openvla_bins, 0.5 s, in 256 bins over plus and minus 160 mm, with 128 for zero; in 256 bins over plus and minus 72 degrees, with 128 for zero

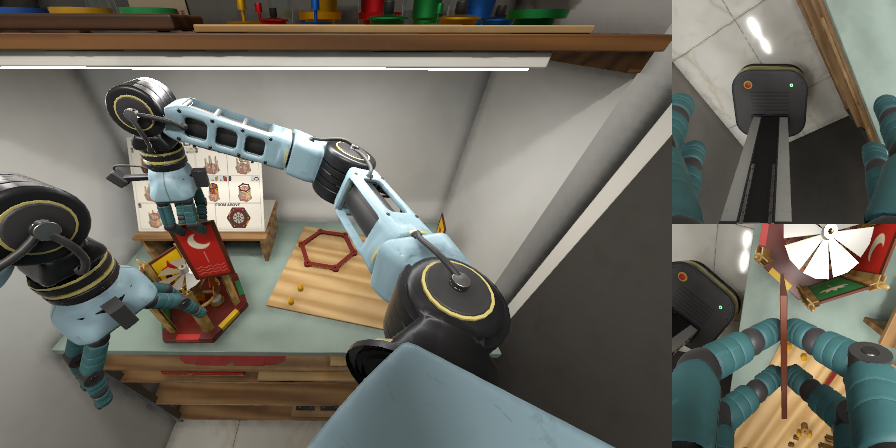R -285 6 480, -7 78 62, -23 -62 75, 0, tips 19 -7 130, 19 7 130, -19 6 131, -19 -7 130. L -262 165 339, 0 78 63, 50 -54 67, 112, tips 19 66 131, 19 -66 131, -19 -66 131, -19 66 131. Base. Head -60 39. Camera 1458, 0 -77 -63

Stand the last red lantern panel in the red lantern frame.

70 140 113 128 137 135 0 128 128 128 128 128 128 128 128 128 128 128 128 128 128 128 128 128 128 255 128 128 128 128 128 128 128 128 128 128 128 128 128 128 128 128 128
